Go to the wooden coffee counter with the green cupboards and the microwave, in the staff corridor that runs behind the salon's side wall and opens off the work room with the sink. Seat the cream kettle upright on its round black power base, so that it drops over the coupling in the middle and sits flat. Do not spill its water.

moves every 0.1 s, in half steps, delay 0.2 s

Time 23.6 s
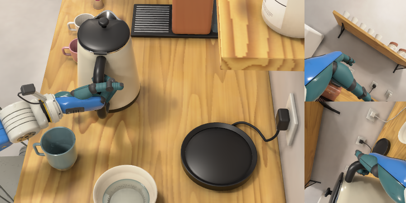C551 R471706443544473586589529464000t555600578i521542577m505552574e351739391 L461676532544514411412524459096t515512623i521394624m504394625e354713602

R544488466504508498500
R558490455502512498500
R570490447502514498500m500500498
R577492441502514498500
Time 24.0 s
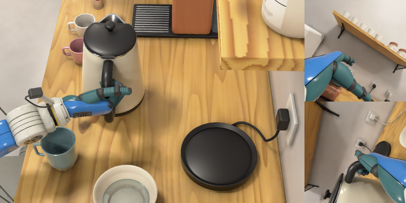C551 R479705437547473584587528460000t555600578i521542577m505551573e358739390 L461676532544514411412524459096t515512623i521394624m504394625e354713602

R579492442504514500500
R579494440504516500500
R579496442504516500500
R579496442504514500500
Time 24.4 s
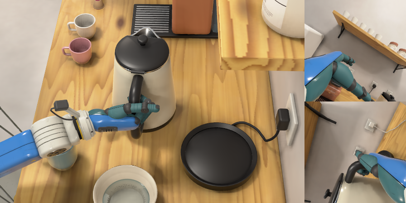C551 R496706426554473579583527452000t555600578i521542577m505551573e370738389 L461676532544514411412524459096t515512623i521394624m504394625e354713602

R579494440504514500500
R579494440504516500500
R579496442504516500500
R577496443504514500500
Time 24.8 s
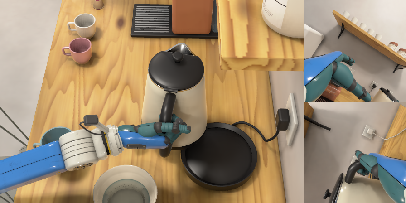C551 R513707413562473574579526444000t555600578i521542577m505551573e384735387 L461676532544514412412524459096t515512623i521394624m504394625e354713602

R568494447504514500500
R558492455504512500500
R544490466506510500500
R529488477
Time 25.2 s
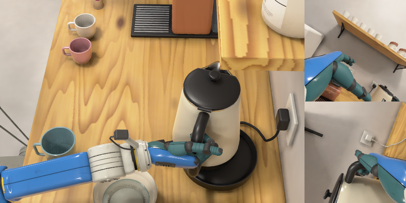C551 R528708403568474569574526438000t555600578i521542577m505551573e395730385 L461676532544514412412524459096t515512623i521394624m504394625e354713602

R512488491504504500500
R500486498
hold
hold
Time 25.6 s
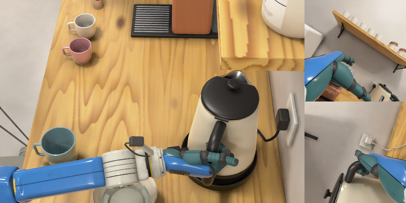C551 R533709399570474567572527436000t555600578i521542577m505551573e399728385 L461676532544514411412524460096t515512623i521394624m504394625e353713602

hold
R496488504506500498500
R494490504
R494494506504500496500
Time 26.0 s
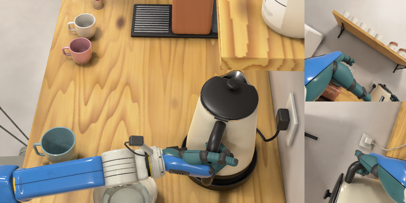C551 R533708399570474567571527435000t555600578i521542577m505551573e399728385 L461676532544514411412524460096t515512623i521394624m504394625e353713602

R492502506504500496500
R492506506
R492506504
R494504502
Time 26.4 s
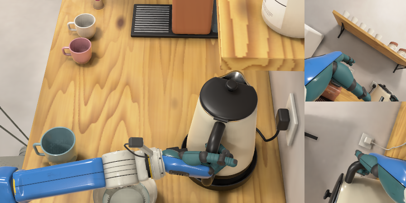C551 R532711400570473567572526436000t555600578i521542577m505551573e399727383 L461676532544514411412524460096t515512623i521394624m504394625e353713602

R494504502
R494502502504500498500
R494500504
hold
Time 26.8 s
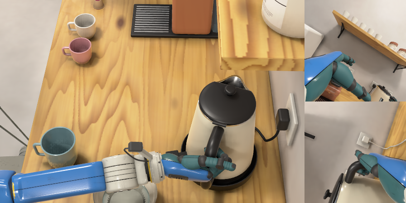C551 R532714399570473567572526435000t555600578i521542577m505551573e398725380 L461676532544514411412524460096t515512623i521394624m504394625e353713602

R496496504
hold
hold
hold
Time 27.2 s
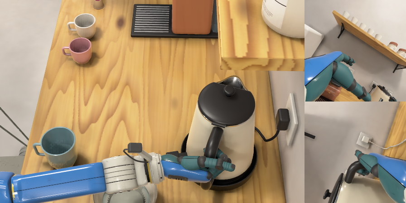C551 R532714400569473567572525435000t555600578i521542577m505551573e399724379 L461676532544514411412524460096t515512623i521394624m504394625e353713602

R494500502502500498500i501502500m500500502
Rt504499501i501512514m500504516
Rt508497502i501530526m500519530
R498498502504500500500t509496502i501532524m499527532
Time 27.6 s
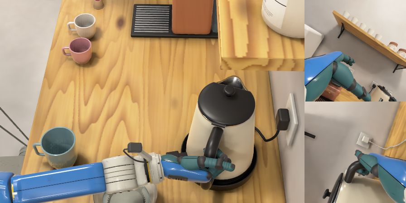C551 R532714400569473567572524435000t555599578i521543580m505551578e399724378 L461676532544514411412524459096t515512623i521394624m504394625e354713602

Ri501528514m499527521
Ri501516504m501520510
Rm501509503
Ri500503500
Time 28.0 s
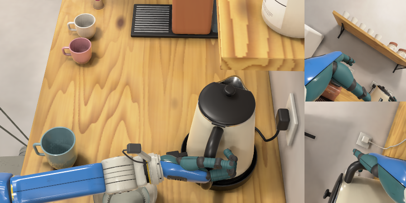C551 R532714400569473567572525436000t564596580i523578605m504581611e399724378 L461675532544514411412524460096t515512623i521394624m504394625e354713602

hold
hold
Ri500499500
hold
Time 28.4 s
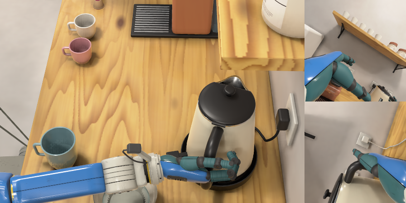C551 R532714400569473567572525436000t564596580i523580605m505584611e399724378 L461675532544514411412524460096t515512623i521394624m504394625e354713602

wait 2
R494498494
R489496479
R480492461
R472486447
R459474442
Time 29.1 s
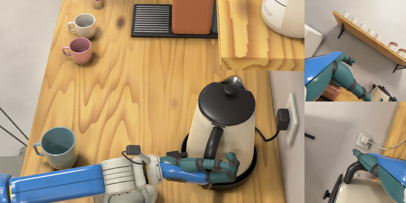C551 R531714397569472567572525436000t564596580i523580605m505584611e397720373 L461676532544514411412524459096t515512623i521394624m504394625e354713602

R440456449
R430446461
R427440469
R437448479
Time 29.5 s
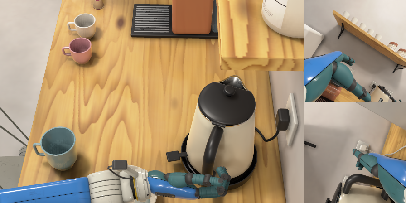C551 R522709386569473566572526436000t564596580i523580605m505584611e387716365 L461676532544514411412524460096t515512623i521394624m504394625e354713602

R455460486e460506496
R472476493
R488486497
hold
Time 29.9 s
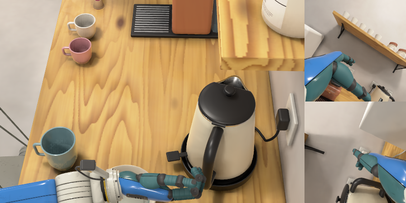C551 R511700382569473567572526435000t564596580i523580605m505584611e378719365 L461675532544514411412524460096t515512623i521394624m504394625e354713602

hold
hold
hold
hold
